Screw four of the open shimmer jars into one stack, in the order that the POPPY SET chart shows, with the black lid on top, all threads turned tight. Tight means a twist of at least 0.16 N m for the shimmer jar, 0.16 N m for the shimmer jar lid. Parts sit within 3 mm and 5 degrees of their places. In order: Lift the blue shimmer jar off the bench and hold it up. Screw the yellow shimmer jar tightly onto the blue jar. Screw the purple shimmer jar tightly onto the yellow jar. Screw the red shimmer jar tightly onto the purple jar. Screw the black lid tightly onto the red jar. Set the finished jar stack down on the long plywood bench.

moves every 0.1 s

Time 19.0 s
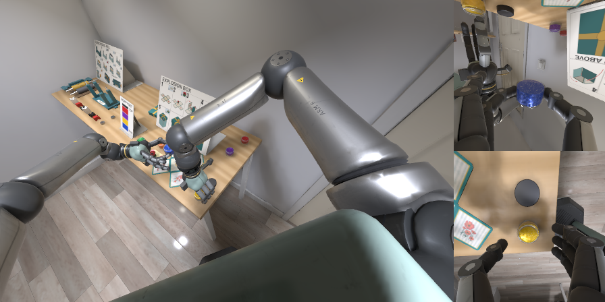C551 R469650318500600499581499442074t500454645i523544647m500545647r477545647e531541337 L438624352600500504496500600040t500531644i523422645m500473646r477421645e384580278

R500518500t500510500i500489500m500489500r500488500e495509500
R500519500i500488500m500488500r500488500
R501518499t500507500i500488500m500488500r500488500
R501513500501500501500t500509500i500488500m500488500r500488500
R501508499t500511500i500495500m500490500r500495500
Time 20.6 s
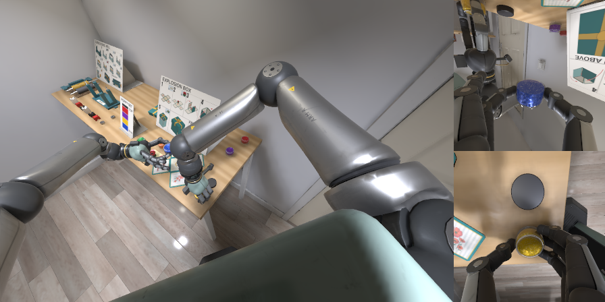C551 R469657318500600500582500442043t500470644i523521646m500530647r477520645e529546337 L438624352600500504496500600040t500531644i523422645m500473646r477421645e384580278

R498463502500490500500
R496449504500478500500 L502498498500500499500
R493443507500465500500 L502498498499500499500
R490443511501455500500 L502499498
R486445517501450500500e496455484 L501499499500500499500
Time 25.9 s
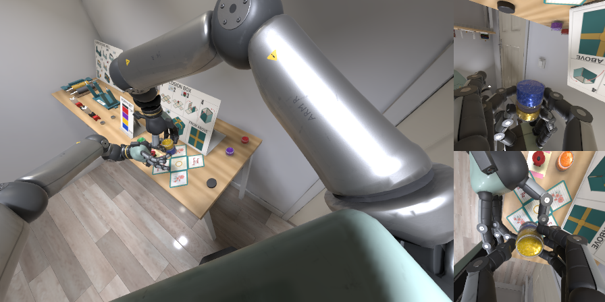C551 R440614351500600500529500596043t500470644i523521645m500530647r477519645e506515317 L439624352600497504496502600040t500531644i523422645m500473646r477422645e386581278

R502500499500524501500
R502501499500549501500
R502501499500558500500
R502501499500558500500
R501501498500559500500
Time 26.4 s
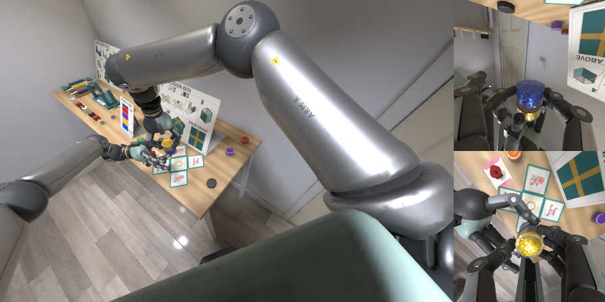C551 R440614351500600500593500537043t500470644i523521645m500530647r477519645e507521320 L439624352600497504496502600040t500531644i523422645m500473646r477422645e386581278

R502501498499559500500
R502501498499558500500
R502501498500560500500e497510501
R502501499500560500500e497505499
R502500498500559500500e495503498
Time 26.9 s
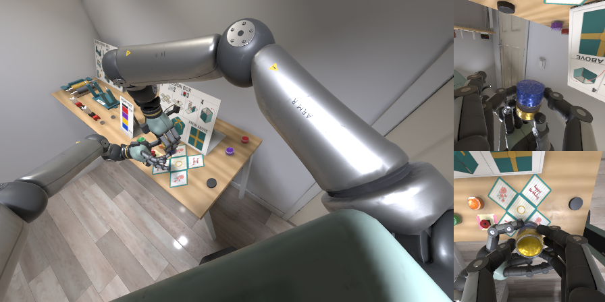C551 R439614351500600500575500434043t500470644i523521645m500530647r477519645e507526322 L439624352600497504496502600040t500531644i523422645m500473646r477422645e386581278

R502500498499559500500e496502498
R502501499499558501500e497504500
R502501499500559501500e497504500
R502501499500559500500e496502498
R502500498500559500500e496504499
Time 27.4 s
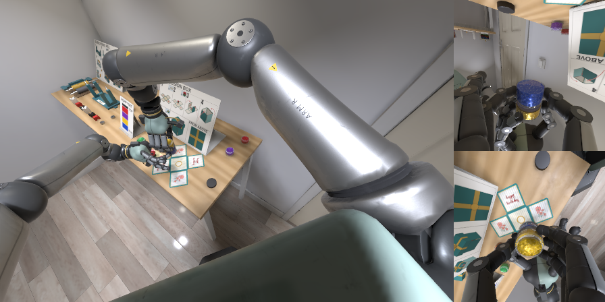C551 R439614352500600500477500403043t500470645i523520645m500530647r477519645e507526322 L439624352600497504496502600040t500531644i523422645m500473646r477422645e386581278

R502500498500560500500e496504499
R502501499499557501500e497504500
R502501499499557501500e497504500
R502501499500557500500e497502498
R502500498500557500500e497501498
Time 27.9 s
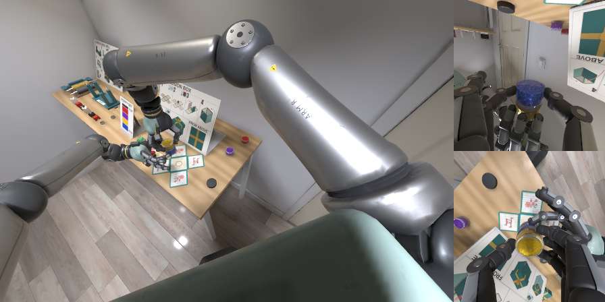C551 R439614352500600500404500473043t500470645i523520645m500530647r477519645e507526322 L439624352600497504496502600040t500531644i523422645m500473646r477422645e386581278

R502500498500557501500e498505501
R502500498499556501500e498505501
R502501499499557501500e497504500
R502500499500555500500e497501498
R502500498500549500500e498500498
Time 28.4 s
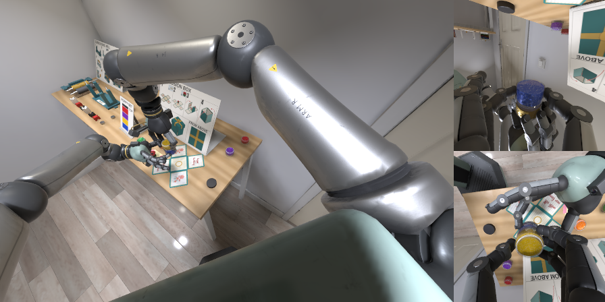C551 R440614352500600500428500569043t500470645i523520645m500530647r477519645e507526323 L439624352600496504496502600040t500531644i523422645m500473646r477422645e386581278

R502500498500540501500e498500499
R502500498500526501500
R502500499500511500500
R502500499500503500500
hold
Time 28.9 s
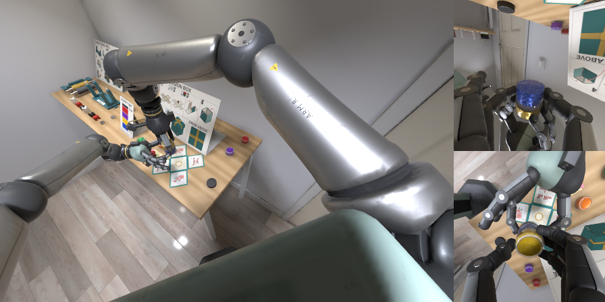C551 R440614352500600500453500588043t500470645i523520645m500530647r477519645e508526323 L439623352600497504496502600040t500531644i523422645m500473646r477422645e386581278

Rt500512498i500497500r500497499
Rt500506499i500498500m500493499r500499500
R502500499500499500500t500499500i500500499m500500501r500501500
R502500499500498500500i500500499m500501500
R502500499500498500500t500499500i500501500r500501500
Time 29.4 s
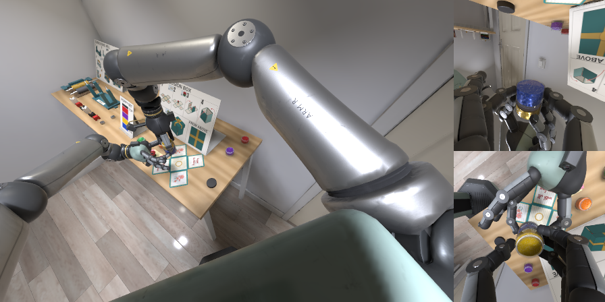C551 R440614352500600500452500588046t500468645i523522645m500532647r477520645e508526323 L439623352600496504496502600040t500531644i523422645m500473646r477422645e386581278

R502500499500498500500t500499500i500501500m500501499r500501500
R501500498500498500500t500498500i500502500m500501500r500502500
R501500498500486500500t500494500i500507500m500505500r500508500
R501499499500467501500t500493500i500515501m500508500r500517501
R500498499501453501500i500513501m500506500r500517501e496490494
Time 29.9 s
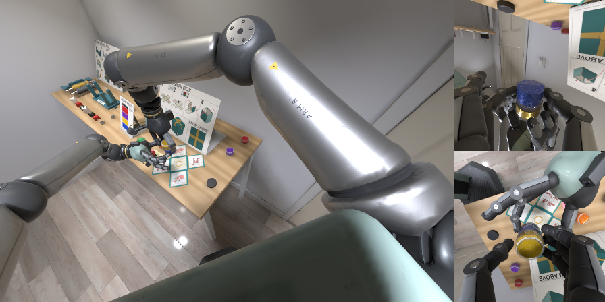C551 R439614352500600500426500567057t500463645i523531646m500537647r477531646e508525322 L439623352600496504496502600040t500531644i523422645m500473646r477422645e386581278

R501499499501448500500t500498500i500508501m500502500r500510501
R501499498501446500500m500498500r500503501
R502499498500446500500m500498500
R502499499500447500500e496497496
R502499499500446500500e497502499
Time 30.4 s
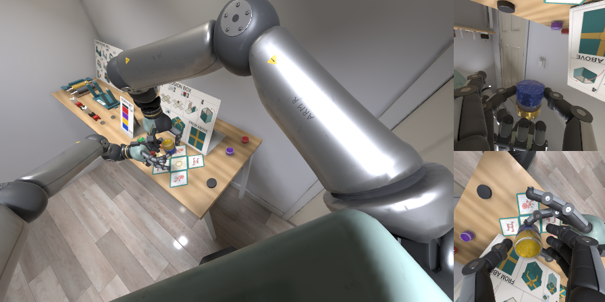C551 R439615351500600500404500473058t500462645i523536646m500537647r477537647e507519319 L439624352600496504496502600040t500531644i523422645m500473646r477422645e386581278

R502499499500445500500e497503499
R502499499501445500500e497502499
R502499499501446500500e497502499
R502499498500446500500e497502499
R502500498500446500500e497503499
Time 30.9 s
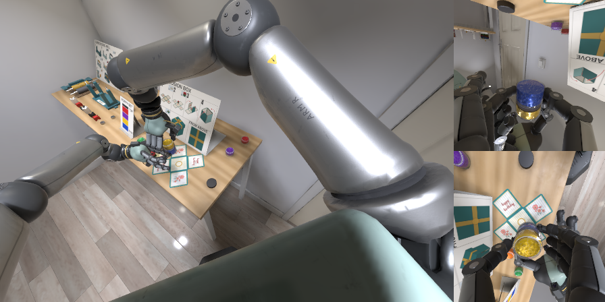C551 R439615351500600499472499404058t500462645i523536646m500537647r477537647e507519319 L439624352600497504496502600040t500531644i523422645m500473646r477422645e386581278

R502500499501446500500e497503499
R503499499501446500500e498503500
R503499499500445500500e499504501
R502499499500446500500e497502499
R502500499501446500500e496502499
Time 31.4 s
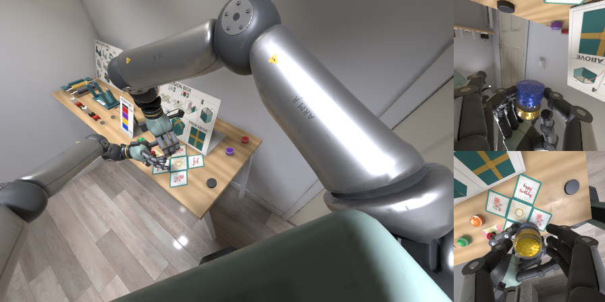C551 R440615351500600500567500426058t500462645i523536646m500537647r477537647e507519319 L439624352600497504496502600040t500531644i523422645m500473646r477422645e386581278

R502499499501446500500e497502499
R502499499500446500500e497503499
R502499500500451500500e497504500
R502499500501460500500
R502499499501474500500
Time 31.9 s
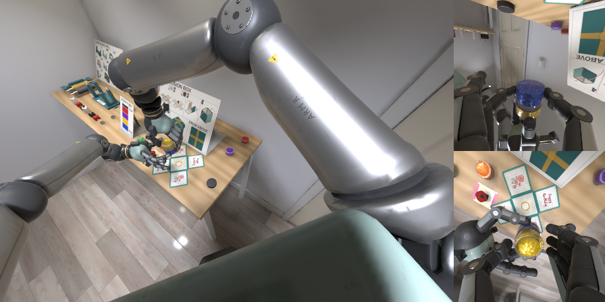C551 R440615351500600500600500503058t500462645i523536646m500537647r477537647e507518318 L439624352600497504496502600040t500531644i523422645m500473646r477422645e386581278

Re497504500
R501499499500498500500
hold
hold
Rt500504501i500496501m500496500r500496500
R502499499500501500500t500507501i500493501m500492500r500492500
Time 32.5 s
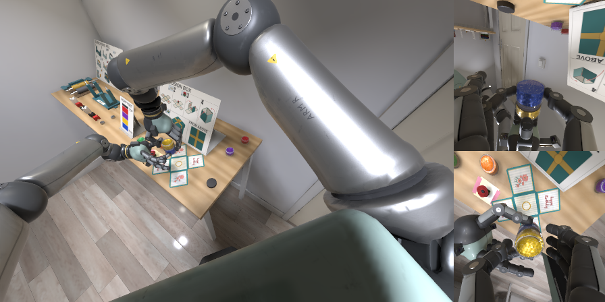C551 R440615351501600500600499508056t500462645i523536646m500536647r477536647e507518318 L439624352600496504496502600040t500531644i523422645m500473646r477422645e386581278

R502499499500502500500t500510500i500490500m500490500r500490500
R502499499500502500500i500493500m500493500r500493500
R502499499500515501500t500504499i500498499m500498499r500498499
R502500498500535501500t500508498i500498499m500495499r500498499
R502500498499548500500t500513496i500496498m500492498r500496498
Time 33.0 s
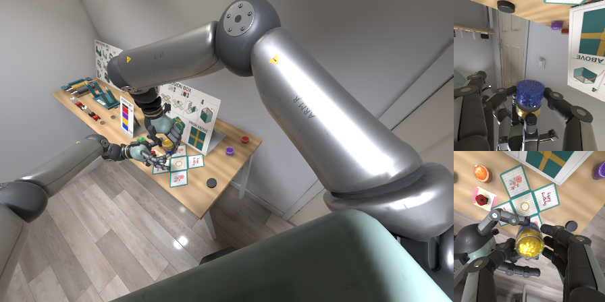C551 R440615351500600500598500482044t500469645i523527646m500531647r477527646e507520320 L439623352600497504496502600040t500531644i523422645m500473646r477422645e386581278

R502500499499554500500i500496499r500496499
R502500498500555500500t500513497i500495499m500489498r500495499
R502499498500555500500i500496500e497509502
R502499497499554500500t500513497m500488498e496503499
R501499497500555500500e496503498
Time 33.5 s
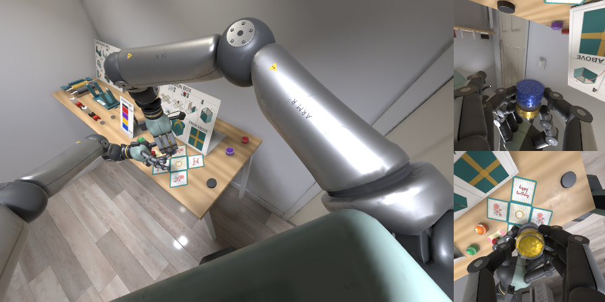C551 R440615351500600500536500407043t500470645i523523646m500530647r477522645e507526322 L439624352600497504496502600040t500530644i523422645m500473646r477422645e386581278

R501500497500555500500e497504499
R501499498500555501500e497502499
R501499498500554501500m500490498e497501499
R502499498499555500500e497504499
R501499498499554500500e496503498
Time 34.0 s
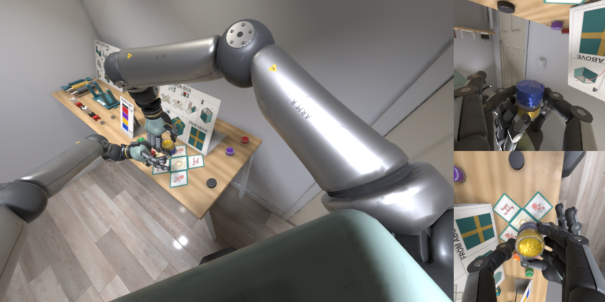C551 R439615352500600500438500421043t500470645i523523646m500530647r477522645e507526323 L439624352600497504496502600040t500530644i523422645m500473646r477422645e386581278

R501500497500554500500e497502498
R501499497500555500500e498500498
R501499498500555501500e498501499
R501499498500554501500e497501499
R501499498500554501500e497503500
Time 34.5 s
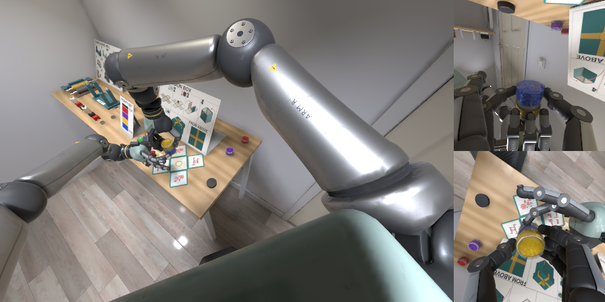C551 R440615352500600500401500512043t500471645i523523646m500531647r477522645e507526322 L438623352600497504496502600040t500530644i523422645m500473646r477422645e385581278

R501499498500555501500e496502499
R501499499500555501500i500497499m500488497e498504500
R501499499500549501500e496505500
R501499499500541501500
R502500499500527500500
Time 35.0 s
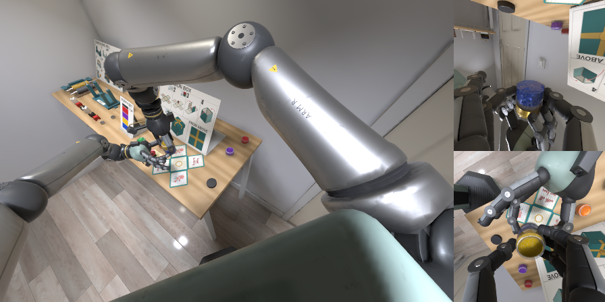C551 R439615351500600500449500586042t500471645i523522646m500531647r477522645e508527323 L438624352600496504497502600040t500531644i523422645m500473646r477422645e386580278

R502499500500512500500e496502498
hold
hold
Rt500512497i500499500
Rt500506499m500494499
Rt500499500i500501500m500500501
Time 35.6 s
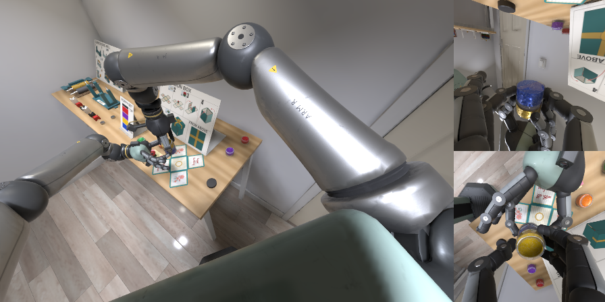C551 R440615351500600500458500591042t500471645i523522645m500531647r477522645e508527323 L439623352600496503497502600040t500531644i523422645m500473646r477422645e386580279

R501498500m500501500r500501500
R501496500
R501491499t500500499i500502500m500501500r500502500
R503484500500499501500t500499500i500502500m500502500r500503500
R511475504500490501500t500496500i500506501m500505500r500507501
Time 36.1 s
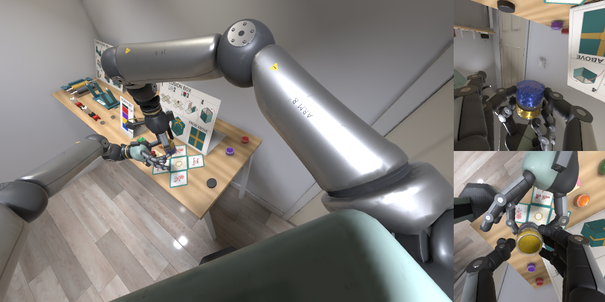C551 R439612352500600500458500591047t500468645i523524646m500532647r477524645e508525323 L439624352600496504496502600040t500531644i523422645m500473646r477422645e386581278

R522470510500478500500t500491500i500512501m500508500r500512501e513472496
R533477516500465499500t500489500i500515501m500511500r500515501e520470497
R541487520500455500500t500488500i500516501m500512500r500515501e527480505
R545496522500450500500t500488500i500515500m500512499r500514500
R544502522500450500500t500491500i500511500r500511500
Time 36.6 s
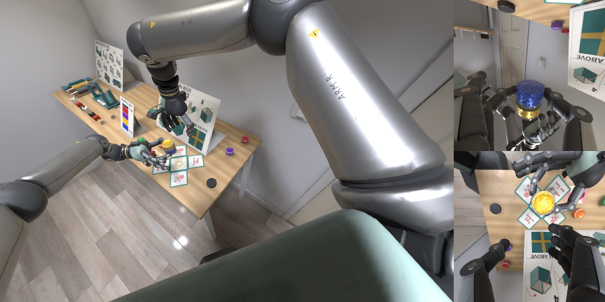C551 R456602361499600500410500544073t500455645i523542647m500546647r477542647e522512324 L439624352600497504496502600040t500531644i523422645m500473646r477422645e386581278

R543509521500449500500
R542516518501450499500m500501500e526505512
R540522515501451499500m500499500e528518517
R539527514500450500500e527523518
R538531514500449500500e525524516
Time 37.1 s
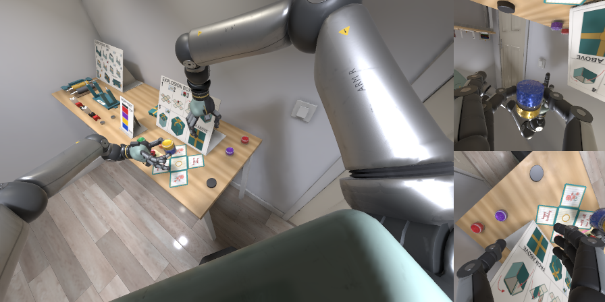C551 R478612371500600499411499454082t500450645i523548647m500550646r477549646e539515331 L438623352600497504496502600040t500531644i523422645m500473646r477422645e385581278

R535532512501449499500e523525514
R534534510501449499500e521527513
R532535509501449500500e519528512
R530537508500449500500e517529510
R528538507500451499500e514529508
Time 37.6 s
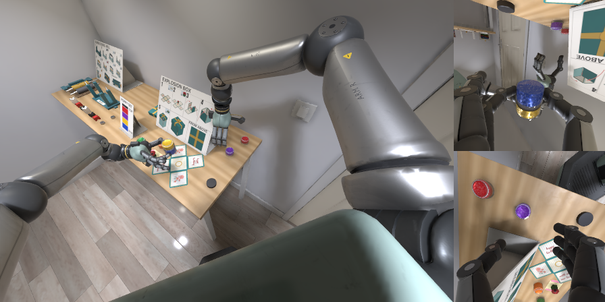C551 R495631377500600499486499401082t500450645i523549647m500549646r477549646e552529337 L438624352600497504496502600040t500531644i523422645m500473646r477422645e385581278

R523536505501460499500e510529507
R517532502501471500500e507524505
R510523500500484500500
R504512499
R502505499
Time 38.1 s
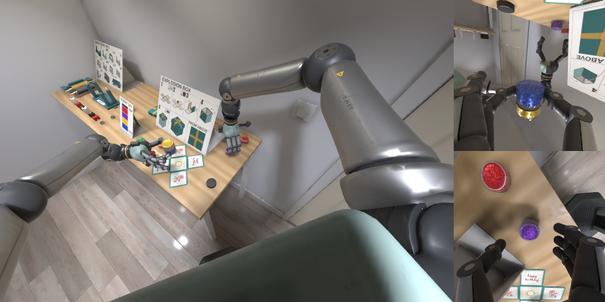C551 R503646378501600499531499405082t500450645i523549647m500549646r477549646e556538339 L438623352600497504496502600040t500531644i523422645m500473646r477422645e385581278

R501502498
hold
R501500499
hold
hold
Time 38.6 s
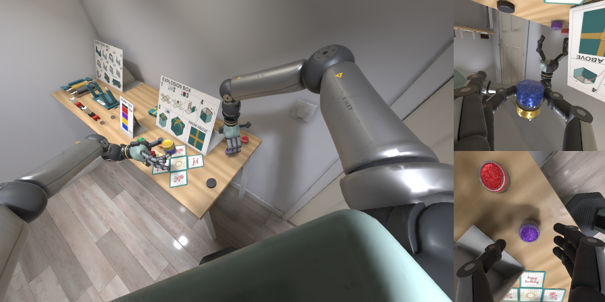C551 R503647379501600499531499405082t500450645i523549647m500549646r477549646e556539339 L438623352600497504496502600040t500531644i523422645m500473646r477422645e385581278

R500503498t500502500i500499500m500498500r500498500
R500508498t500505500i500495500m500494500r500494500
R499514498501500501500t500509500i500492500m500491500r500491500
R499518499t500511500i500489500m500489500r500489500
R501519498i500489500m500488500r500489500
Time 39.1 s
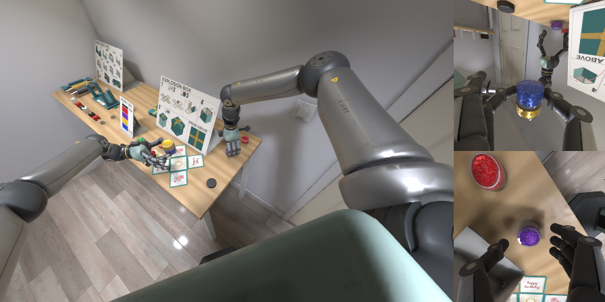C551 R503653378500600500531500405067t500457645i523542647m500541646r477541646e555543340 L438623352600497504496502600040t500531644i523422645m500473646r477422645e385581278

R501518499t500507500i500488500m500488500r500488500e498521502
R501513499t500507500i500488500m500488500r500488500
R501508499t500509500i500488500m500489500r500489500
R500502499t500511500i500494500m500495500r500495500
Rt500504500i500499500m500500501r500499500
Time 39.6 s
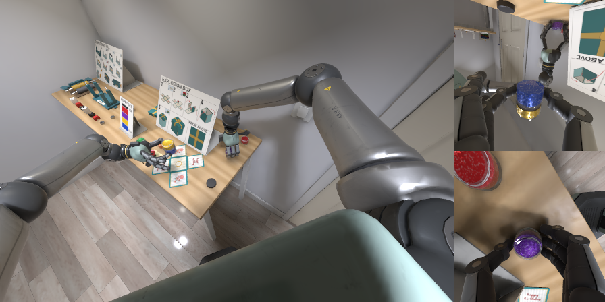C551 R503659378500600500531500405044t500466645i523525647m500528647r477525646e555549340 L438623352600497504496502600040t500531644i523422645m500473646r477422645e385581278

Rt500505498i500499499m500497499r500499499
Rt500509497i500496498m500492498r500496499
Rt500513496i500493498m500489497r500494498
Rr500495499
R501500498t500514497i500495499m500487497r500494499
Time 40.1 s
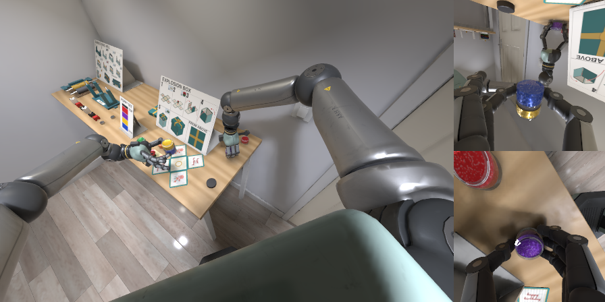C551 R503659378500600500531500405043t500469644i523520645m500529647r477522645e555549340 L438623352600497504496502600040t500531644i523422645m500473646r477422645e385581278

Rm500486497
R501498499i500497500
R501492499
R500481498500498500500
R498463493500489500500
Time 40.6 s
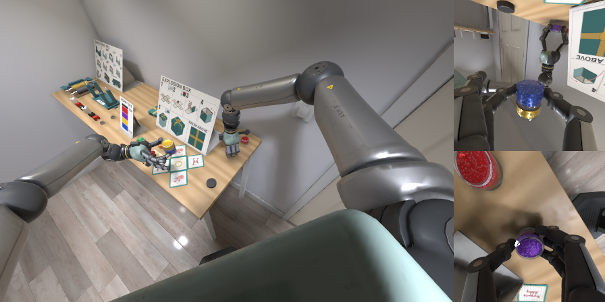C551 R503656378500600500532500405042t500470644i523518645m500529647r477522646e556547340 L438623352600497504496502600040t500531644i523422645m500473646r477422645e385581278

R496448488500478500500
R491444482501464500500
R485447478500453500500
R476454473500449499500
R468462470500448500500e477466490
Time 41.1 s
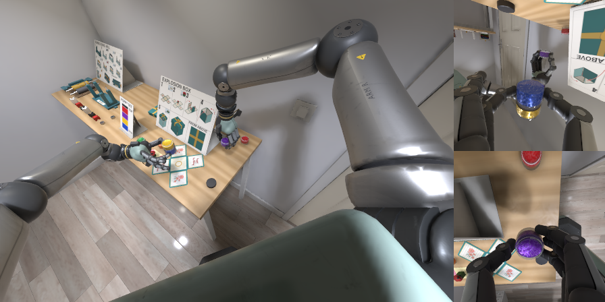C551 R496629369500600501585501448042t500470644i523518645m500529647r477522646e557527336 L438623352600497504496502600040t500531644i523422645m500473646r477422645e385581278

R462469469500448500500
R458471471500448499500
R455471476500448499500
R453469483500448500500
R454468490499449500500
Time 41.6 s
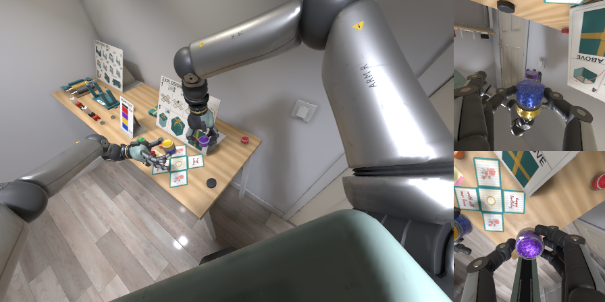C551 R473613356500600500591500542042t500470644i523518645m500529647r477522646e539512329 L439623352600497504496502600040t500531644i523422645m500473646r477422645e385581278

R453467495500448500500
R451468497500447501500
R452473497500450500500
R456486493501459500500
R464500490500470501500
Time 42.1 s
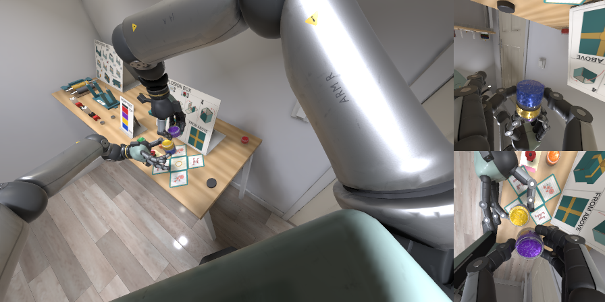C551 R447600353501600500523500597042t500470644i523518645m500529647r477522646e513505315 L439623352600496504496502600040t500531644i523422645m500473646r477422645e386581278

R480508493500484501500
R495510497
R502507499
R502503499
R501501498
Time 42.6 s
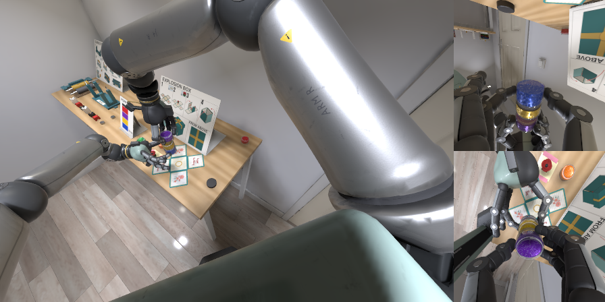C551 R441603352500600499509501600042t500470644i523518645m500529647r477522646e508508313 L439623352600497504496502600040t500531644i523422645m500473646r477422645e385581278

hold
hold
hold
Ri500498499m500485497
hold
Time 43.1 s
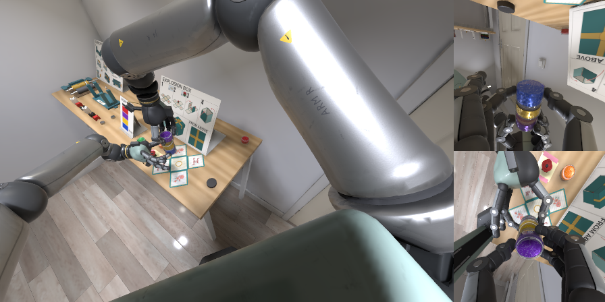C551 R441604352500600499509501600042t500470644i523518645m500529647r477522646e508508313 L439624352600497504496502600040t500531644i523422645m500473646r477422645e386581278

hold
hold
R499501499
R497503500
R497504500
R499504500
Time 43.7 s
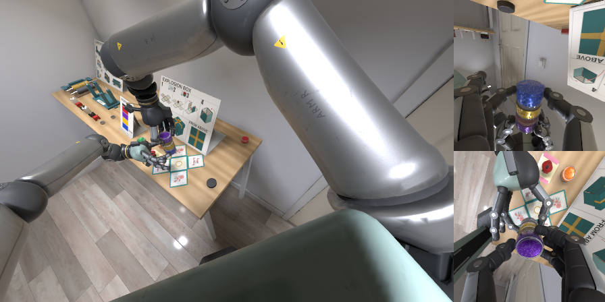C551 R440605352500600499509501600042t500470644i523518645m500529647r477522646e506510313 L439624352600496504496502600040t500531644i523422645m500473646r477422645e386581278

R501505499
R502504499
R502503499
R502502499
hold
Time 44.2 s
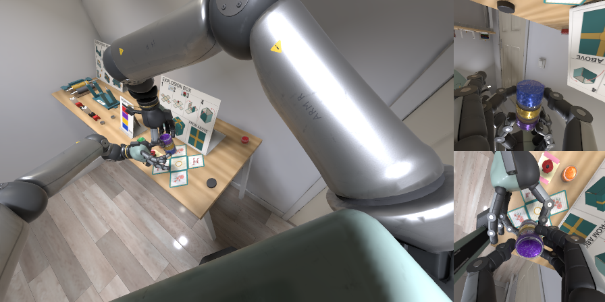C551 R439607352500600500509500600042t500469644i523518645m500529647r477522646e506511314 L439624352600497504496502600040t500531644i523422645m500473646r477422645e386581278

hold
hold
R502498499
R502496499
R502495499
hold
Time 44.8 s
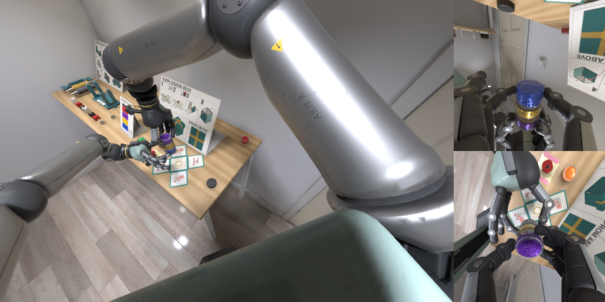C551 R439607352500600500509500600042t500469644i523518645m500529647r477522646e506510313 L439623352600496504496502600040t500531644i523422645m500473646r477422645e386581278

R501498498
R501500498
R502502499
R502504499
hold
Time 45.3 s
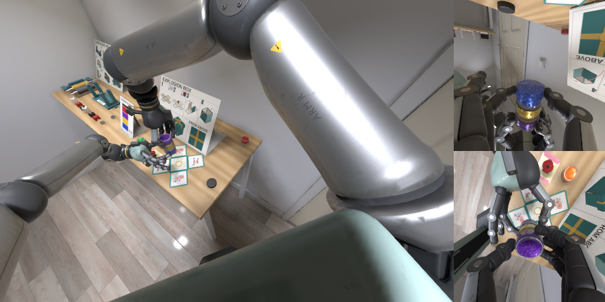C551 R439608352500600500509500600042t500469644i523518645m500529647r477522646e506511314 L439624352600497504496502600040t500531644i523422645m500473646r477422645e386581278

hold
hold
R502500499500523500500
R503501500500546500500
R503501500499556501500t500512498m500484496
R503501500499556501500
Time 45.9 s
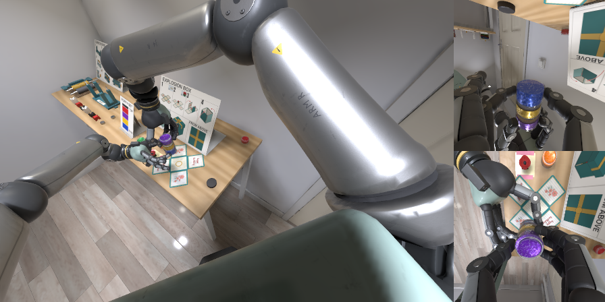C551 R439607352500600500559501581042t500469645i523518645m500529647r477522646e507514317 L439624352600497504496502600040t500531644i523422645m500473646r477422645e386581278

R503501499499557500500
R503501498500557500500
R503501498500556500500
R503501498499556500500e498511504
R503502498499557500500e497506501
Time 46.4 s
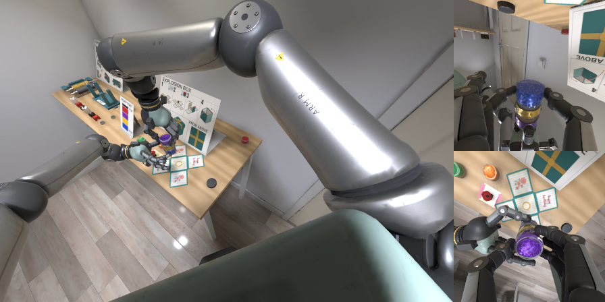C551 R440608352499600500599501490042t500469645i523517645m500529647r477521646e508520321 L439624352600497504496502600040t500531644i523422645m500473646r477422645e386581278

R503501498500556500500e497503499
R503501498500556500500e497503499
R503501498500556500500e497504500
R502501497499557500500e497503499
R502501497499557500500e497502498
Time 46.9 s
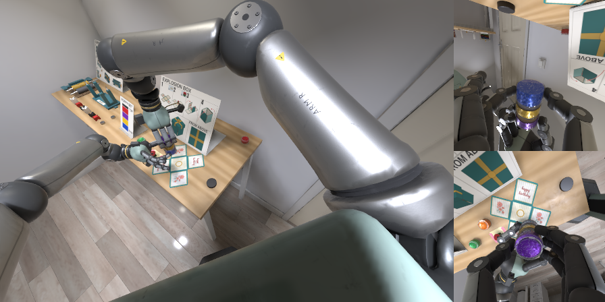C551 R440608352500600500541500409042t500469645i523517645m500529647r477521646e509520321 L439624352600497504496502600040t500531644i523422645m500473646r477422645e386581278

R502501498500556500500e496502498
R501501498500557500500e496504499
R501501497500557500500e495505499
R501501498500556500500e496505499
R501501498500557500500e496503498
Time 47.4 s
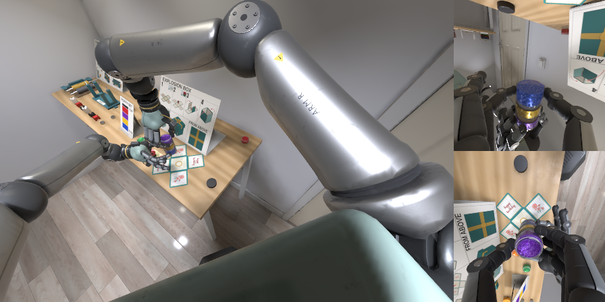C551 R440608351500600500443500418042t500469645i523517645m500529647r477521646e508520321 L439624352600497504496502600040t500531644i523422645m500473646r477422645e386581278

R501501498500557500500e496503498
R501501498500556500500e495504498
R501501498500556501500e496503499
R501501499499557501500e496503499
R501500499499556500500e495504498
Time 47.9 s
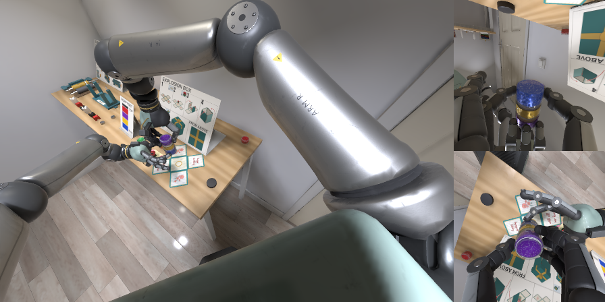C551 R440608351500600500400500510042t500469645i523517645m500529647r477521646e507520320 L439624352600497504496502600040t500531644i523422645m500473646r477422645e386581278

R501501499500556500500e495505499
R501501499500555500500e496506500
R502501499500546500500e497504499
R502501499500536500500
R502500499500520500500
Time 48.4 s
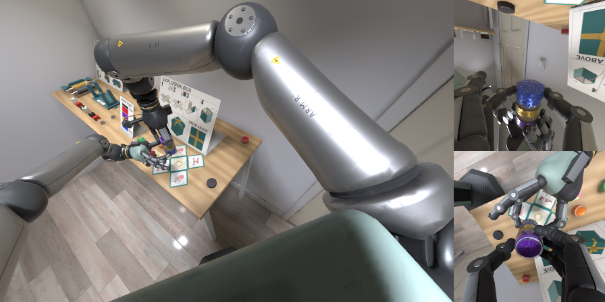C551 R439608352501600500445501583042t500469645i523517645m500529647r477521646e507521320 L439624352600497504496502600040t500531644i523422645m500473646r477422645e386581278

hold
hold
R502501498t500510498i500499500m500489497r500497499
Rt500503499i500499500m500496499r500499500
R502501498500499500500t500499500i500501500m500501500r500501500
R502501498500498500500
